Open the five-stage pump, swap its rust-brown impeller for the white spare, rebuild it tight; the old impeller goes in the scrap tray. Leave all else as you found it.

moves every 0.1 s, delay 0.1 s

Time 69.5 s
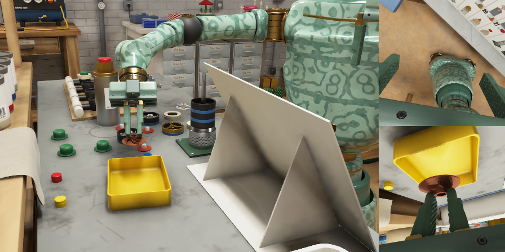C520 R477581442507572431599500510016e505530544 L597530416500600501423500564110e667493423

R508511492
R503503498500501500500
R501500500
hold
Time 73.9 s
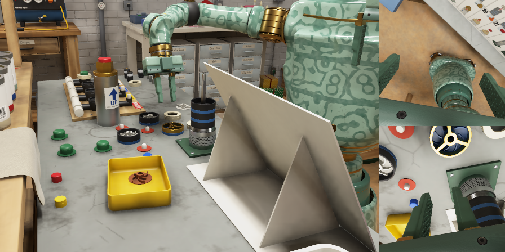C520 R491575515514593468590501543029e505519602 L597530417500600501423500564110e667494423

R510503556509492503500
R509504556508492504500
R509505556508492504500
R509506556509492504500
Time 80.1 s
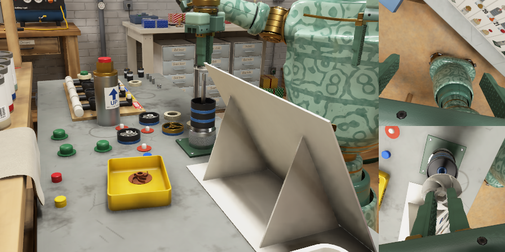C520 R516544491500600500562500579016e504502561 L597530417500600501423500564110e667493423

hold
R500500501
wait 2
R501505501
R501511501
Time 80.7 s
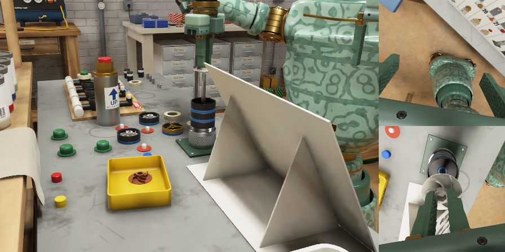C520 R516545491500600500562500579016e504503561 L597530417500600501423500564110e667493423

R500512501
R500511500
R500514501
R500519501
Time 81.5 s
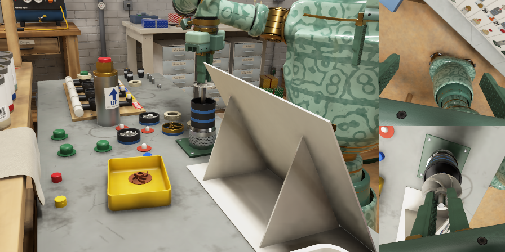C520 R516559491500600499562501579016e502510562 L598530417500600501423500564110e667493423

R500535501
R500531502
R500525502
R500520501
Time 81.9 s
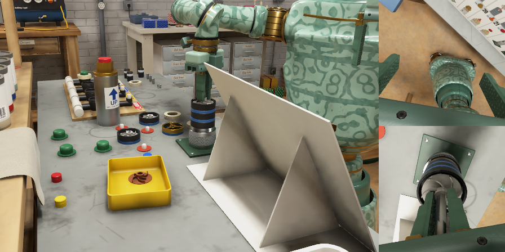C520 R516569491500600499562501579016e501516562 L598530417500600501423500564110e667493423

R500516502
hold
hold
hold
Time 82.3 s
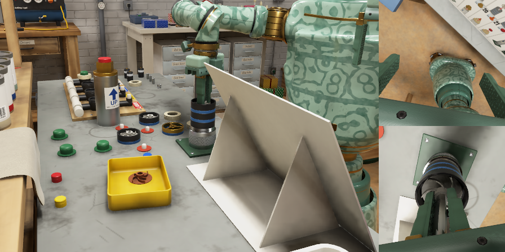C520 R516570491499600498562502578016e501516562 L598530417500600501423499564110e667494423

R500509502
R500504502502500499512
R500503502
hold
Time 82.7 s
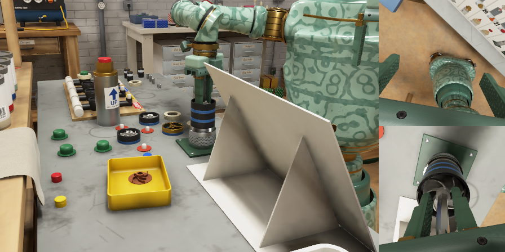C520 R516570490500600500562500578027e501516562 L597530416500600501423500564110e667494423

hold
R501501502
R501491502
R501477502
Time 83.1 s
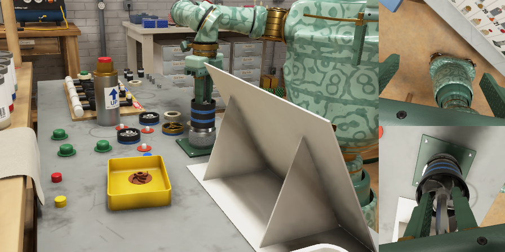C520 R516567491500600500562500578028e501515562 L597530417500600501423500564110e667493423

R500461501
R500452500
R500456500
R498467502
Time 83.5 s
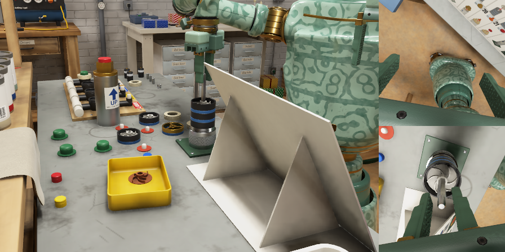C520 R516550491500600500562500578028e503505562 L597530417500600501423500564110e667493423

R492481509500499500500
R486494516500497500506
R478507526500496500500
R472517533500495500522
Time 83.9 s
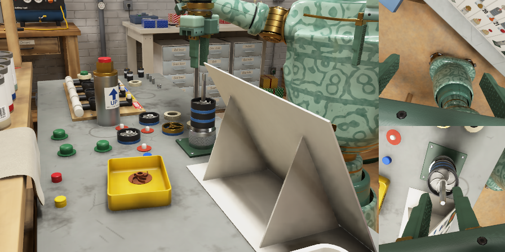C520 R508548500500600500558500581048e503504569 L597530416500600501423499564110e667493423

R470523536500494501500
R470525535501494501518
R471527535501495500500
R471529534500495500516
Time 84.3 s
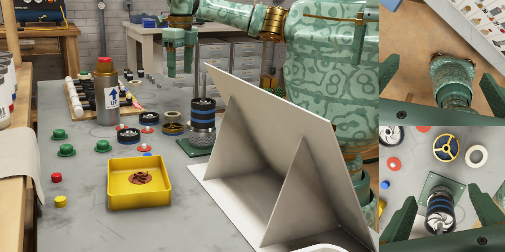C520 R495559515500600500551500586084e502511585 L597530416500600501423499564110e667493423

R472530534500495500500
R472532533501495501500
R473533532501495501500
R474534531500495500500
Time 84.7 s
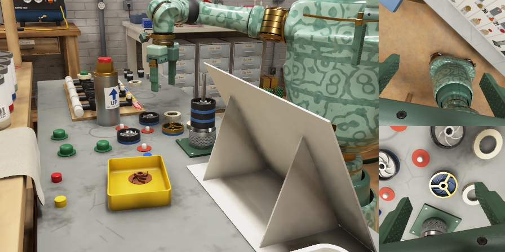C520 R483572527500600500545500589086e504518597 L597530417500600501423500564110e667493423

R476535529500496500500
R478536527500496501500
R484531519500497501500
R491524511
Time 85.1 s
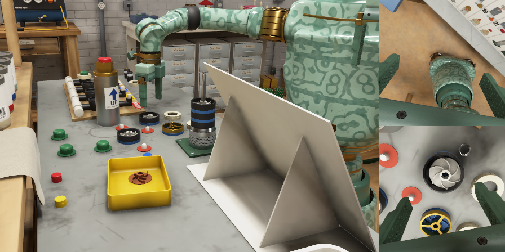C520 R473589538500600500539500592086e506523603 L597530417500600501423500564110e667493423

R497513505
R500503502500500500500
hold
R500499500
R500501499
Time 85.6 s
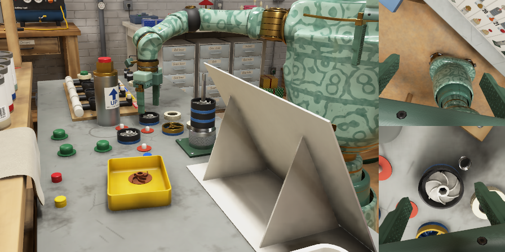C520 R473591539500600500539500592086e506524603 L597530417500600501423500564110e667493423

R501509499
R501517500
R501520500
R501519500
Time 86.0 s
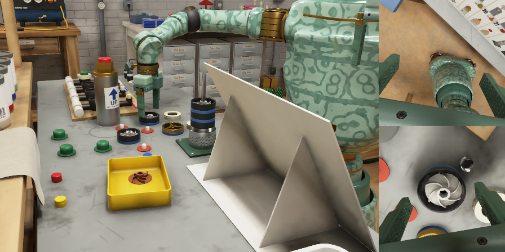C520 R473597539500600500539500592086e505526602 L597530417500600501423500564110e667493423

R501514500
R500508500
R500503500
hold
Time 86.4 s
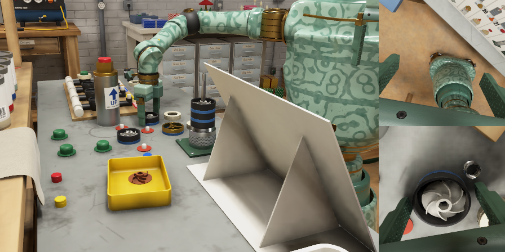C520 R473602539500600500539500592086e505527601 L597530417500600501423500564110e667493423

hold
R500500501500500500460
R500500501500500500460
R501499500500500500460
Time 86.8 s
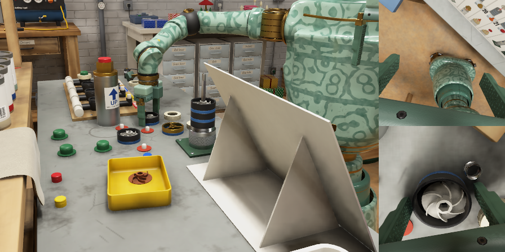C520 R473602539500600500539500592068e505527601 L597530417500600501423500564110e667493423

R501499500500500500490
R500498500500500500490
R500495500500500500490
R500491500
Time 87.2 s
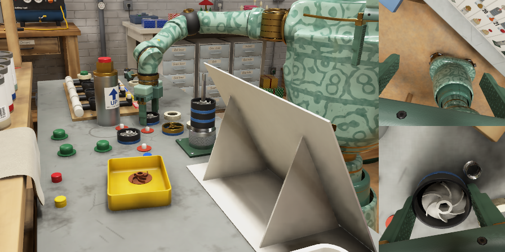C520 R473601538500600500539500592067e505526601 L597530417500600501423500564110e667493423

R501489501
R501490500
R500494500
hold
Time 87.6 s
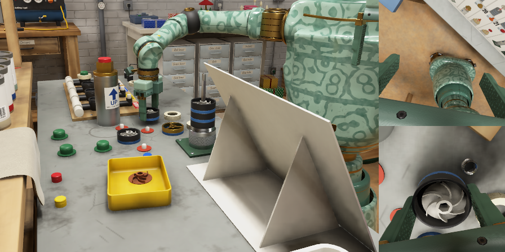C520 R473597539500600500539500592067e505526601 L597530417500600501423500564110e667493423

hold
R501499500
R501497500
R501488499
R503476497500499500500
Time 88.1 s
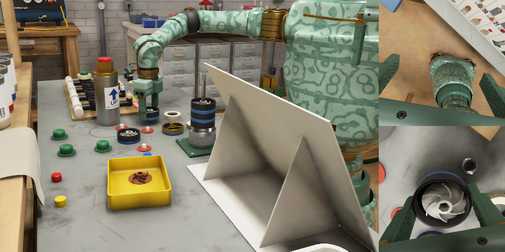C520 R473595538500600500539500592067e505525602 L597530417500600501423500564110e667493423

R507465493
R511457487500498500500
R515456482500497500500e497485492
R519458479500496500500
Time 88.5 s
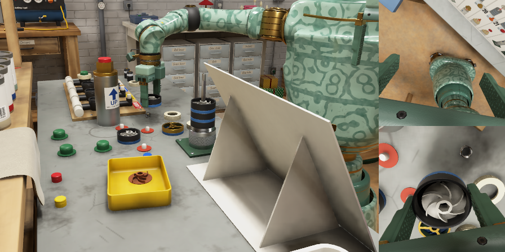C520 R478578533500600499536501593067e505521601 L597530417500600501423500564110e667493423

R521460477500496500500
R522462475500496500500
R523465473500496499500
R525466472500496499500
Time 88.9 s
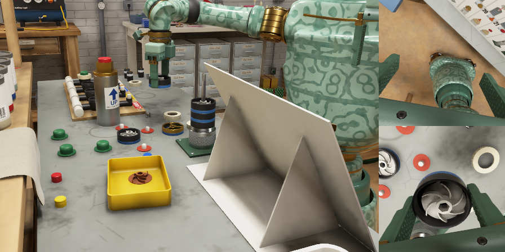C520 R487561522500600500530500595067e503514593 L597530417500600501423500564110e667493423

R526468471500495500500
R527470470500495500500
R528472469500495500500
R528474468500495500500
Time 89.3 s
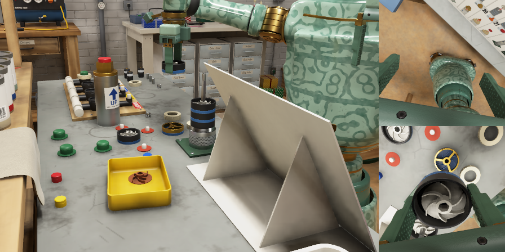C520 R499548509500600500523500597067e502506581 L597530417500600501423500564110e667493423

R530478466499494499500
R530482466499494499500
R527492471500495500500
R522501476499496500500
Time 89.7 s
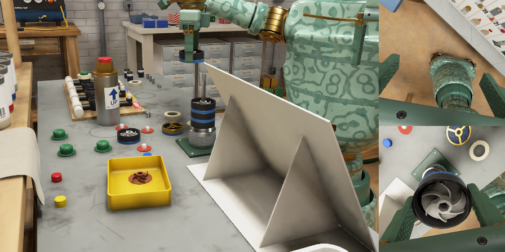C520 R511541497500600500515500599067e504500566 L597530417500600501423500564110e667493423

R514510485
R507514493500499500500
R503509498500499500500
hold
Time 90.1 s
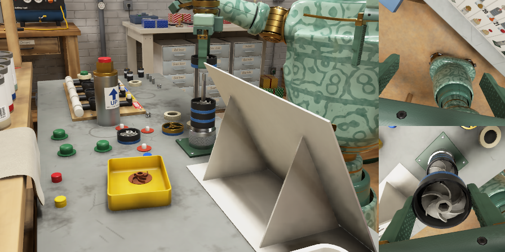C520 R516545491500600500512500599067e504502561 L597530417500600501423500564110e667493423

hold
hold
hold
R499505500
R499510500
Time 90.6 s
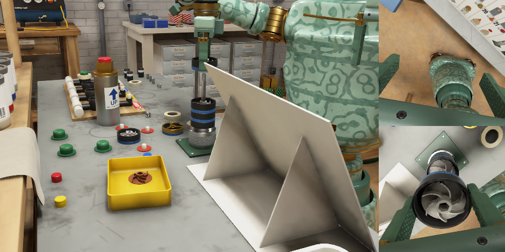C520 R516546491500600500512500599067e504503561 L597530417500600501423500564110e667493423

R499511499
R498509499
R499507500
R499509499
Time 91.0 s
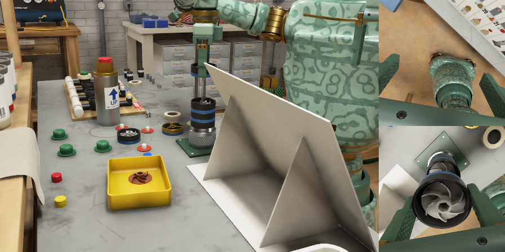C520 R516550491500600500512499599067e503505561 L598530417500600501423500564110e667493423

R500509500
R501511501
R502518502
R501525501
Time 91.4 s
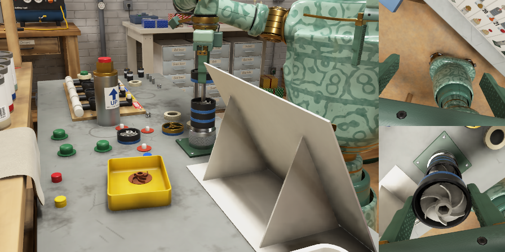C520 R516555491500600500512500599067e502508562 L597530417500600501423500564110e667493423

R501526501
R501523501
R501516501
R501509500500500500519
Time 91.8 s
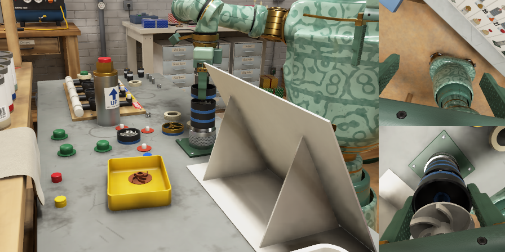C520 R516567491500600500512500599067e501514562 L597530417500600501423500564110e667493423

hold
R500501500
hold
R500499501
R500489501
